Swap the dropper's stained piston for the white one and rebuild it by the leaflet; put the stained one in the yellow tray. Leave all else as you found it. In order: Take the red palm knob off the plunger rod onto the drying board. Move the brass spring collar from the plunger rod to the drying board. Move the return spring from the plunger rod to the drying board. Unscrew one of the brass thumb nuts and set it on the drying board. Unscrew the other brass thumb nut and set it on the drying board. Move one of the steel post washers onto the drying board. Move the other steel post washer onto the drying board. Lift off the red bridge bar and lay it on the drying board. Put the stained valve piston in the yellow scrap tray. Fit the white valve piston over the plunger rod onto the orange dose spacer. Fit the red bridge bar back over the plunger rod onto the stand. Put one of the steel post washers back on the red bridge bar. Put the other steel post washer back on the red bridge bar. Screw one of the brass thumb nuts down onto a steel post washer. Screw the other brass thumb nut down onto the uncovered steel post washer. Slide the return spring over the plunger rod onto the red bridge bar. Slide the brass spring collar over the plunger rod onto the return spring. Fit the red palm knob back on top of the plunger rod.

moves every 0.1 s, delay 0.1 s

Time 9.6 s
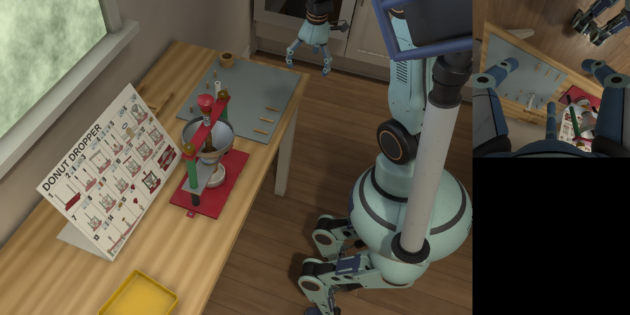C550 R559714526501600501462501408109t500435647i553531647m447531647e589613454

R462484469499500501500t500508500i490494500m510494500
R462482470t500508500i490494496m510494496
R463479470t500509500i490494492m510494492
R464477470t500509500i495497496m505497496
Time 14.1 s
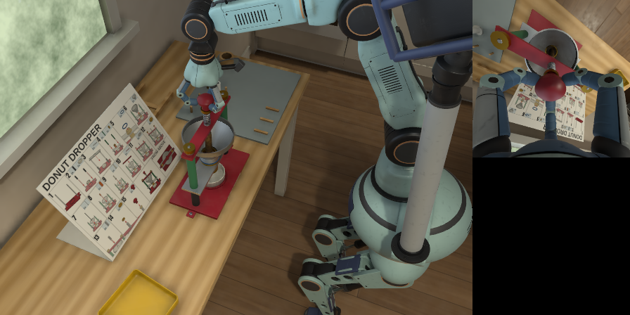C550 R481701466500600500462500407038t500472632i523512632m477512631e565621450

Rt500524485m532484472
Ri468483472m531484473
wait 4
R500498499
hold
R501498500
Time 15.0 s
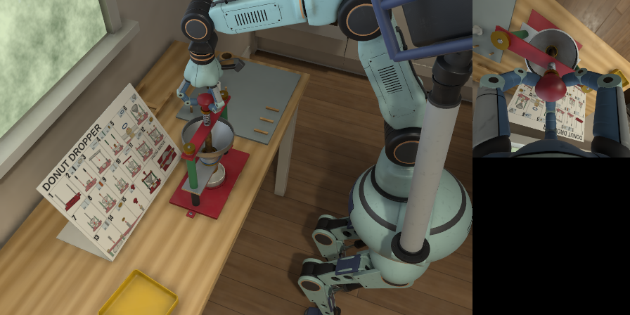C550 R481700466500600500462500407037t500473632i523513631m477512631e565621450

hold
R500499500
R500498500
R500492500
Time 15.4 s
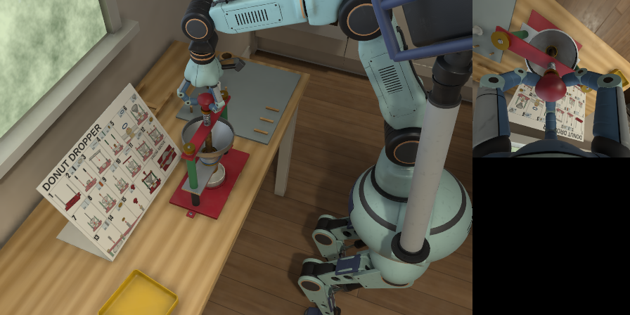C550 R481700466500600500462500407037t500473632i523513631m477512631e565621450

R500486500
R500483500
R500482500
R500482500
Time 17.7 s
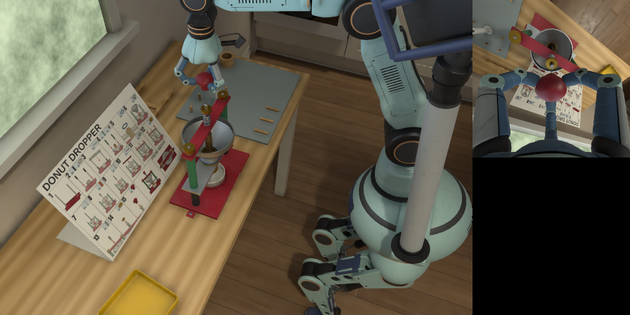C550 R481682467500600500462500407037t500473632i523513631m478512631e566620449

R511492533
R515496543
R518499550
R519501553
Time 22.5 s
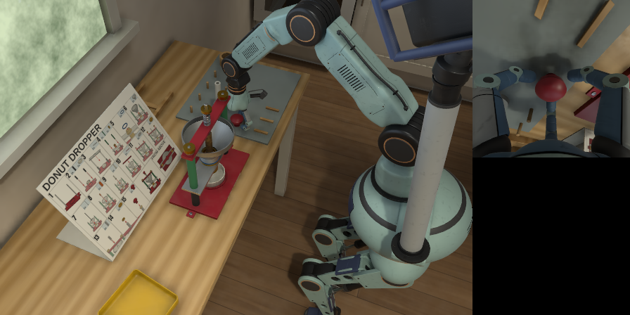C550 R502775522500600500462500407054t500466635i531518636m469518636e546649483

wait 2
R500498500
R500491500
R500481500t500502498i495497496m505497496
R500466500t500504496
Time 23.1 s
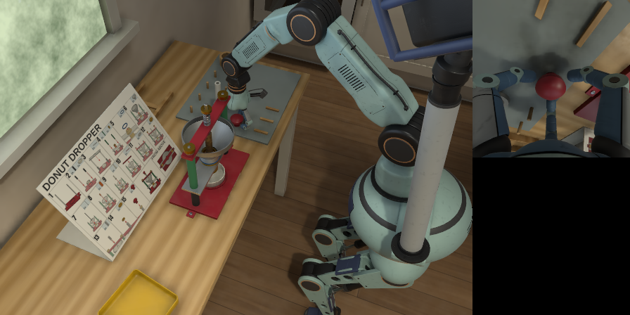C550 R502773522500600500462500407054t500466636i531518636m469518636e547648483

R500455500
R500448500i497498499m503498499
R500446500t500501500m502499500
R500445500t500501500
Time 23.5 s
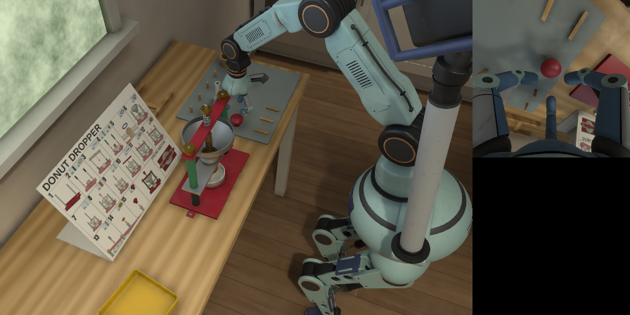C550 R502755522499600500462500408044t500469632i526515633m474515632e553638478

R500446499t500498502
R499447499t500503499i492496497m507496497
R499446498t500502500i499500500m501500500
R498447493t500505497i493496496m507496496
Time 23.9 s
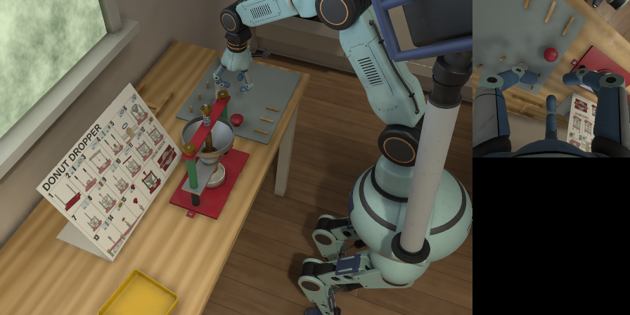C550 R502731522500600500462500408041t500469633i524513632m477514632e561630472

R495449488t500501500i503502501m497502501
R492453480
R490456472
R488464464
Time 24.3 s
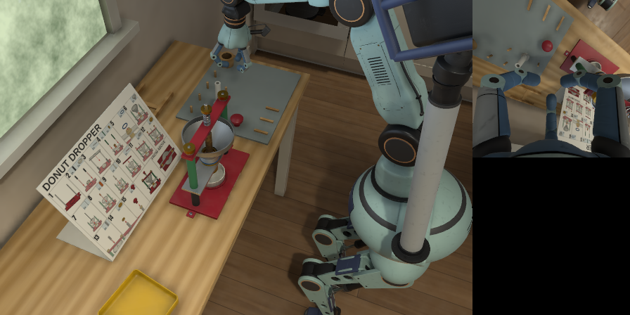C550 R500709517500600500462500408036t500473632i522513631m478513631e566624466

R485472458
R483481453
R482488450
R482494449
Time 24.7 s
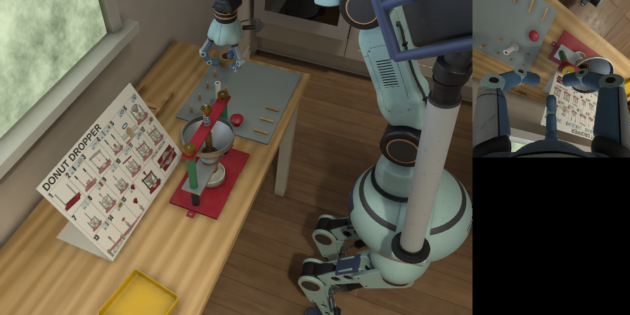C550 R493696499500600501462501408039t500472633i524514632m476514632e569620458

R482498450
R482501450
R483501454
R487501465499500500500
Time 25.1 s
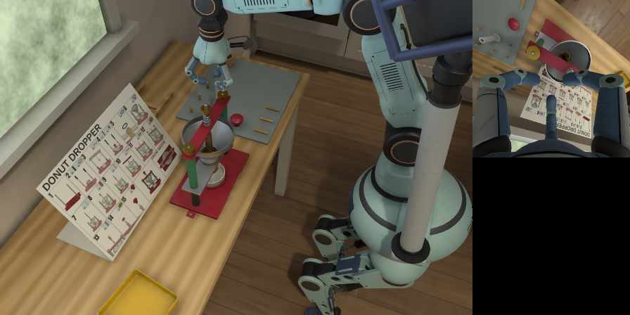C550 R485694477500600501462501408039t500472633i524514632m476514632e568620452

R492500476
R496500488
hold
hold
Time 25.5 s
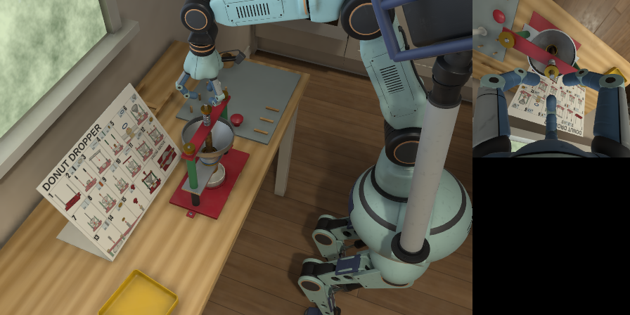C550 R481694466500600501462501408039t500472633i524514632m476514632e566620449

R500500500
R500501500
R500507500
R500514500
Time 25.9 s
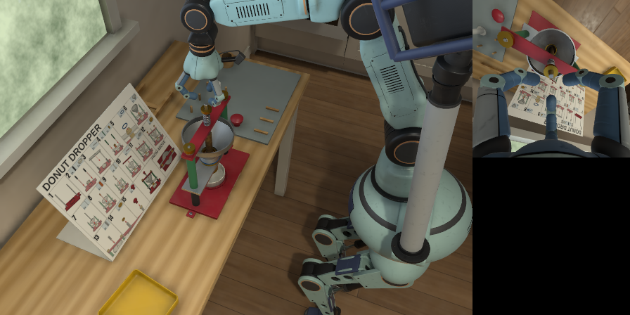C550 R481694466500600500462500408039t500472633i524514632m476514632e566620449

R500521500
R500525499
R500522499
R500516500
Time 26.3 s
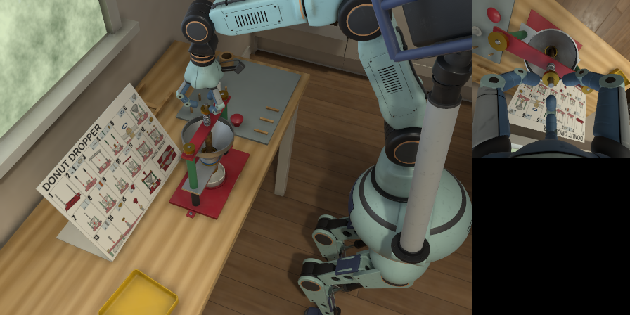C550 R481703465500600500462500408039t500472633i524514632m476514632e564621450

hold
R500502500
R500500500
Rt500506500i496498500m504498500
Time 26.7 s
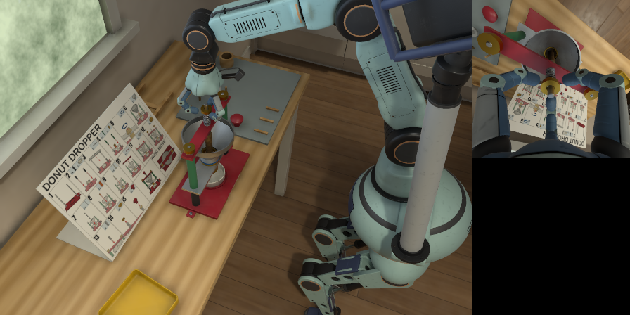C550 R481707465500600500462500408039t500472633i524514632m476514632e563622450

hold
Ri496498500
Rt500503500i496497500m504498500
Rt500502500i496497500m504498500
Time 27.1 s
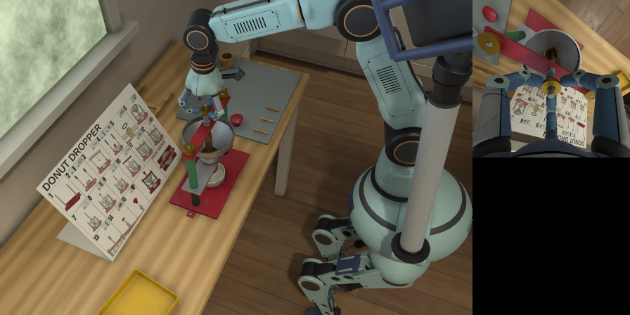C550 R481707465500600500462500408030t500478633i520512632m480512632e563622450

Rt500503500m504498501
Rt500498500i501500500m501499500
Rt500501498i498499498m502499498
Rt500503497i495497496m504497496
Ri494497497m504497497
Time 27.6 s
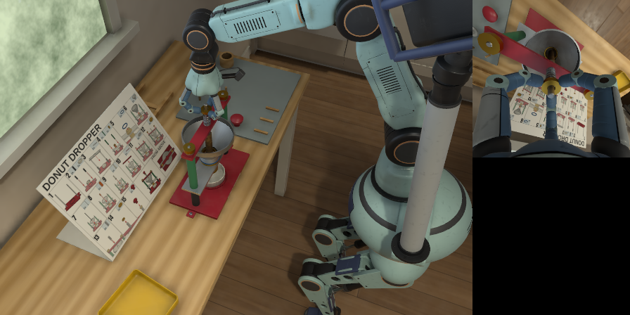C550 R481707465500600500462500408027t500478632i518510632m482511632e563622450

Rt500503499i495498498
Rm503498499
hold
hold
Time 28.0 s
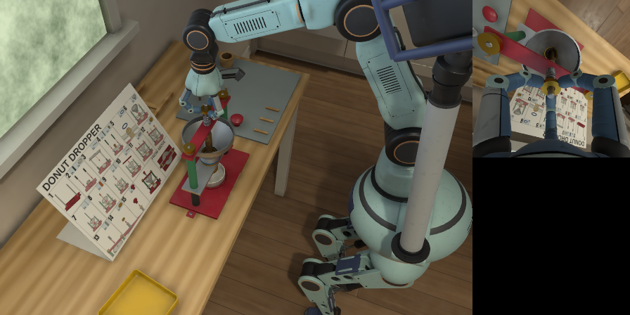C550 R481707465500600500462500408025t500479632i517510632m482510632e563622450

R500491500m504498498
R500482500
R500477500
R501474502
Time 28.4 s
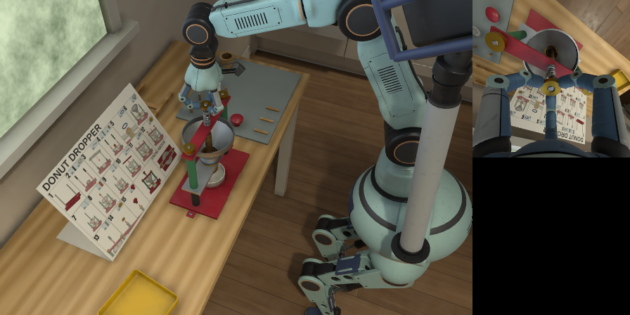C550 R481702465500600500462500408025t500479632i517510632m482510632e564621450

R503476509
R506481518
R511489531
R515497542i496496498m506498497
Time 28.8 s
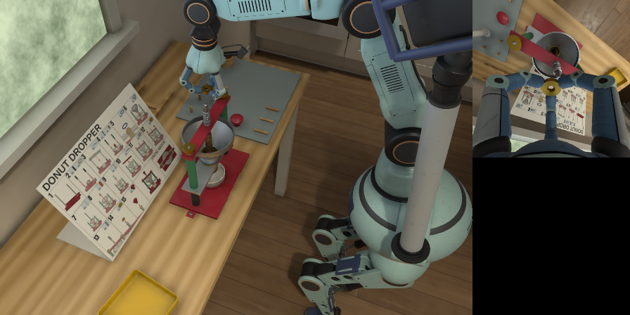C550 R483693471500600500462500408025t500479632i517510632m482510632e567620450

R517501548i497497499m505499498
R518501550
R518503549i495498497m504498497
R518506550t500503498m504497497
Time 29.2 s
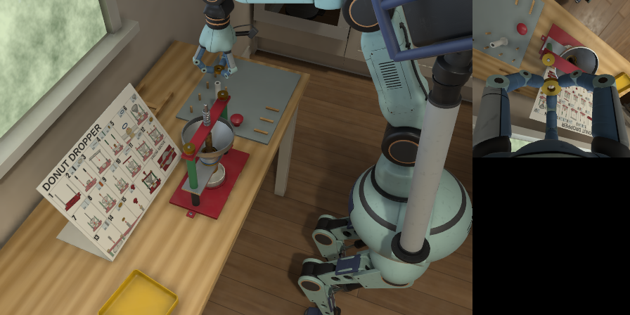C550 R490693489500600499462499408025t500479632i518509632m483511632e569620455

R517511548i494497496
R517515547t500504498m505497497
R516521545
R515527542i494497497
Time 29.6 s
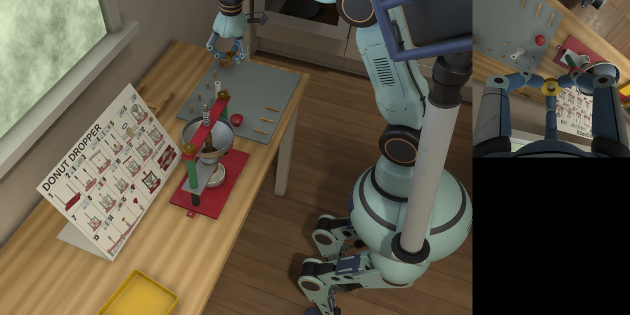C550 R499698513500600499462499408025t500479632i517509632m483510631e568622462

R514534538
R512539531
R509544525
R507548521
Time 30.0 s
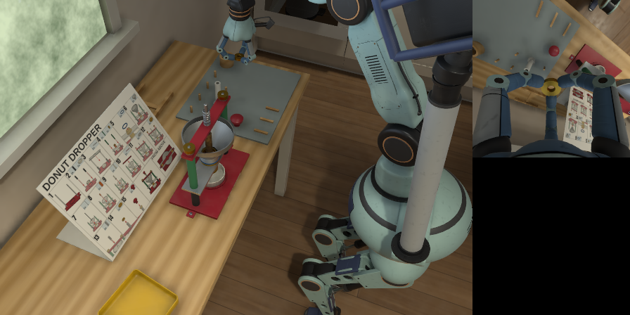C550 R504711527500600499462499408024t500479632i517509632m483510631e566626471

R505549514
R504550510
R502551506
R501552502
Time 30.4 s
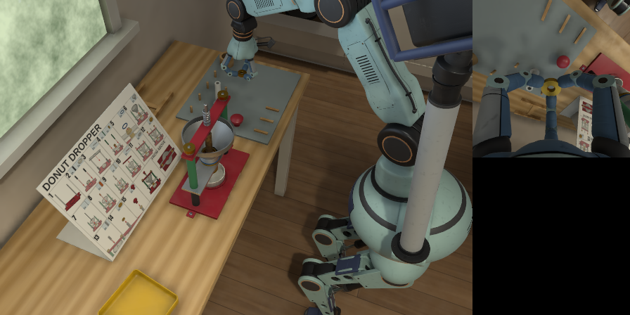C550 R507736534500600499462499408024t500479632i517509632m483510631e561633478

R500553500
R500553500
R500552500
R500550500
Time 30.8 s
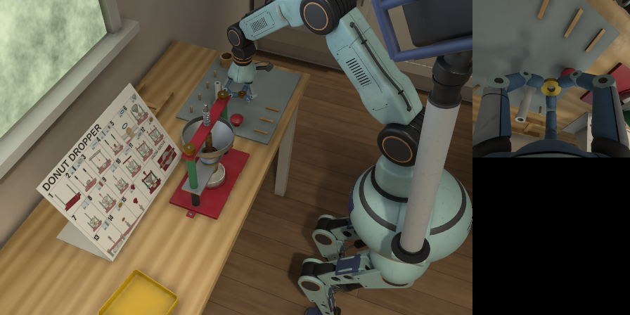C550 R507759535500600499462499408024t500479632i517509632m483510631e554642485

R500544500
R500533500
R501523499
R501514500
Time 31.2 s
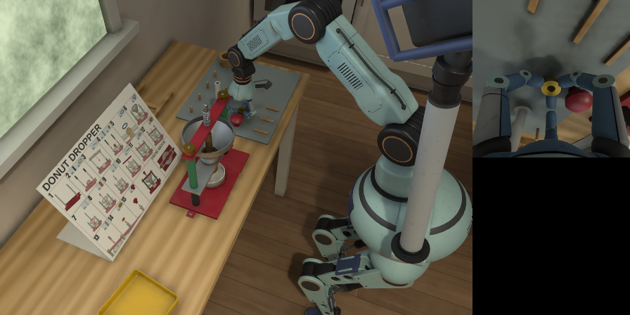C550 R507777534500600499462499408024t500479632i517509632m483510631e549652490

R500507500
hold
R500501500
hold
Rt500502499i496498498m504497498
Rt500501499i498499499m501499499
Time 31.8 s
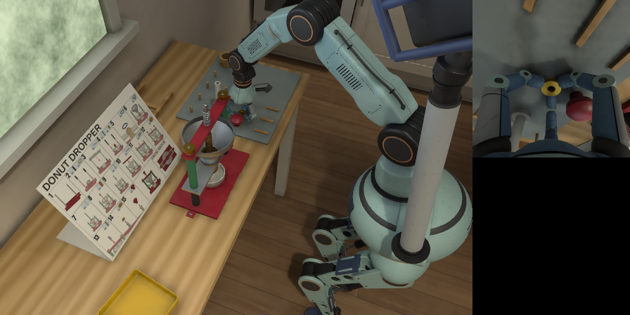C550 R507779534500600500462500408024t500479631i517509631m483510631e548654491

R500500500t500499500i501500500m499501500
R500498500t500497500i503502500m497502500
R500496500t500496500i504502500m497502500
hold
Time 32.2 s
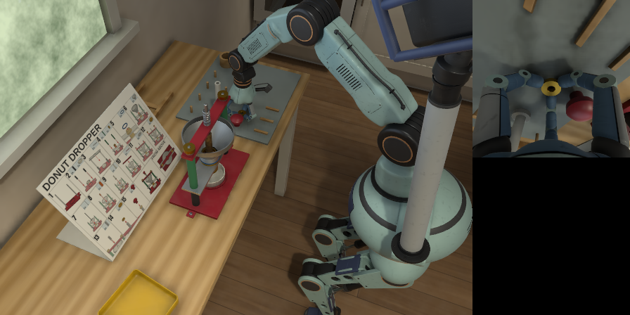C550 R507779534500600500462500408026t500478631i518510632m482511632e548654491

Ri503502500m498501500
Rt500499501i502502501m498501501
Rt500499501
R500498500t500499501
R500491500
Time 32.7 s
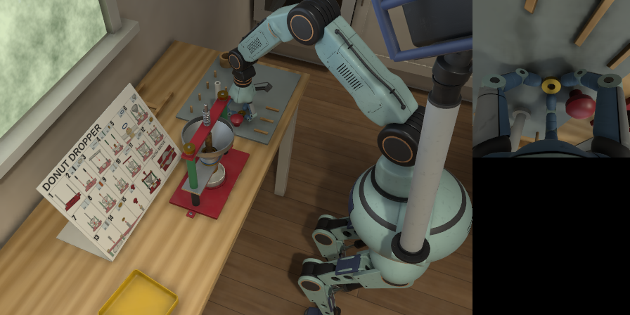C550 R507778534500600500462500408035t500474632i522512632m478513632e548653490

R500481500t500501500
R500467500t500501500
R500455500
R500449500
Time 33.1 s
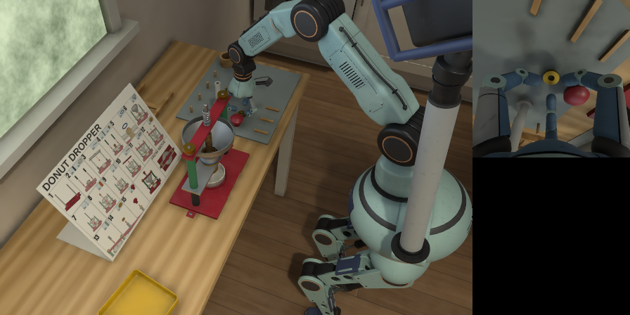C550 R507770534500600500462500408036t500475632i523513632m478513632e551648488

R500446500
R500446499
R499446499
R498447497
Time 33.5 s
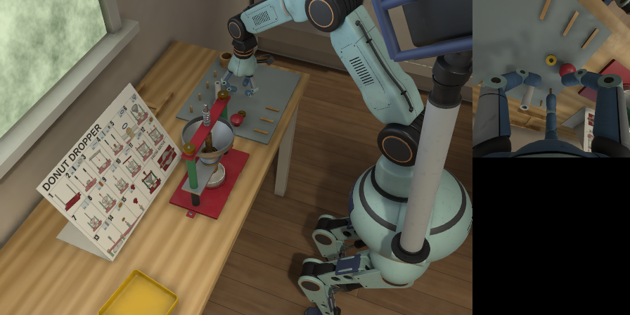C550 R507747534500600500462500408035t500475632i523513632m478513632e557637481

R497447493i499500500
R496448488
R494449484
R491452478
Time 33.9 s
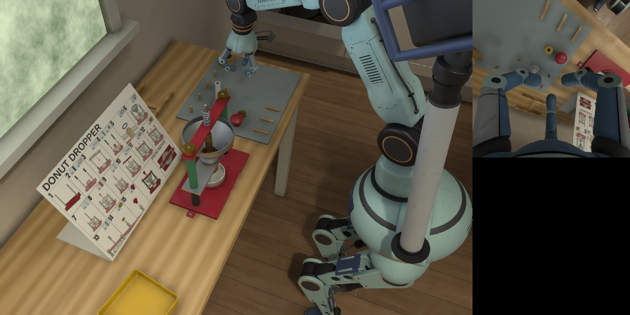C550 R506723531500600500462500408035t500475632i522513632m478513632e563629474

R489457471
R487463465
R485468460
R484476456
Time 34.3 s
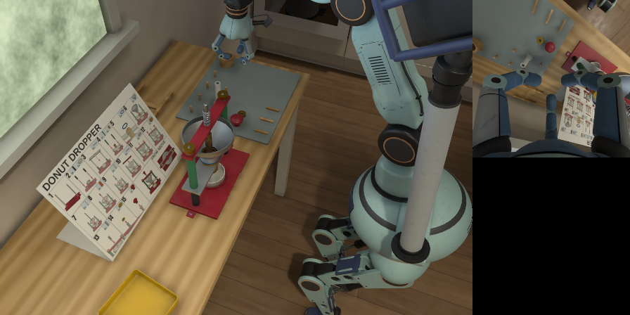C550 R501704519500600500462500408035t500475632i522513632m478513632e567623466

R483481453499499500500
R483488452
R482492450
R481496449
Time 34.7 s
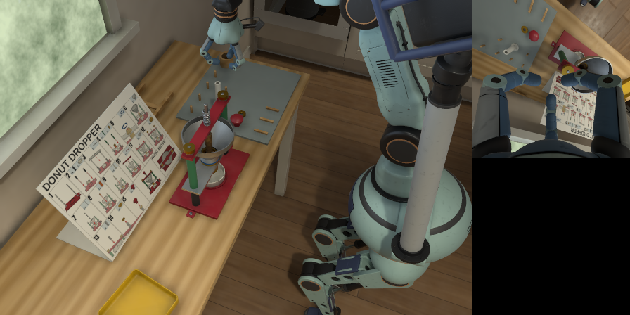C550 R495696502500600500462500407035t500475632i522513632m478513632e569620458

R481499449
R482501450
R483501454
R487501466
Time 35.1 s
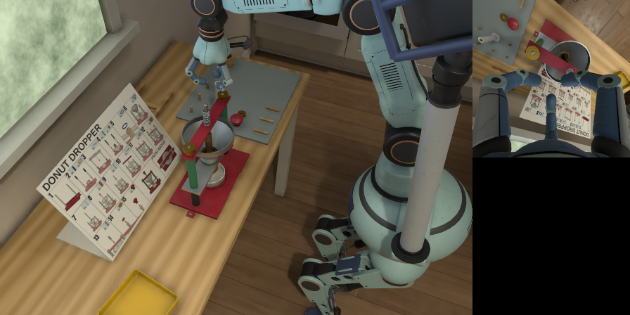C550 R485694477500600500462500407035t500475632i522513632m478513632e568620452

R491500476
R496500488
hold
hold
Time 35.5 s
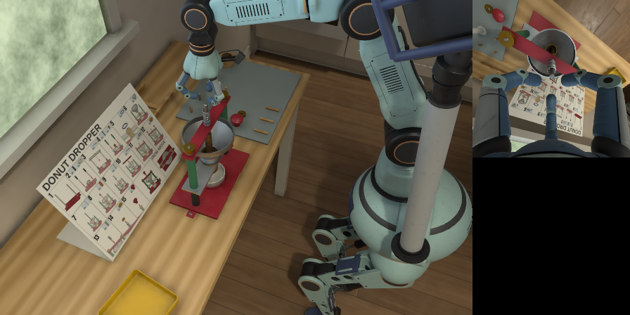C550 R481694466500600500462500407035t500475632i522513632m478513632e566621449

hold
hold
hold
R500506500
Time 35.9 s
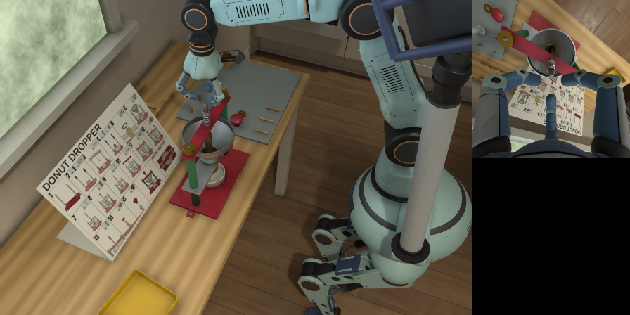C550 R481695466500600500462500407035t500475632i522513632m478513632e566621450

R500514500
R500524499
R499531499
R499532500
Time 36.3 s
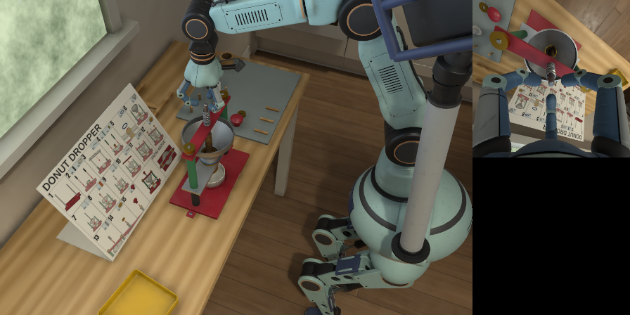C550 R481700466500600500462500407035t500475632i522513632m478513632e565621450

R500529500
R501522500
R500515500
R500507500
